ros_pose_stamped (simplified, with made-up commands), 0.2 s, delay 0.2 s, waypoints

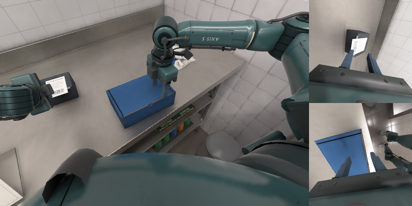R 434 -201 125, 5 3 -100, -99 -13 -5, 58. L 574 176 144, 81 5 -59, 59 4 81, 41. Base. Head -24 51. Camera 98 -31 508, 57 -26 -78, -41 -91 0
right_pose: {position: {x: 0.4343, y: -0.2006, z: 0.1254}, orientation: {x: -0.751, y: 0.659, z: -0.006, w: 0.028}}
right_gripper: {position: 0.0581}
left_pose: {position: {x: 0.5740, y: 0.1759, z: 0.1437}, orientation: {x: 0.611, y: 0.649, z: 0.330, w: 0.312}}
left_gripper: {position: 0.0405}
base: {forward: 0.0000, left: 0.0000, turn_left: 0.000}
head: {pan: -0.422, tilt: 0.893}

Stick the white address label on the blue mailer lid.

right_pose: {position: {x: 0.4875, y: -0.2409, z: 0.1454}, orientation: {x: -0.748, y: 0.654, z: 0.080, w: 0.075}}
right_gripper: {position: 0.0281}
left_pose: {position: {x: 0.5736, y: 0.1758, z: 0.1429}, orientation: {x: 0.611, y: 0.649, z: 0.330, w: 0.311}}
base: {forward: -0.0001, left: 0.0002, turn_left: 0.000}
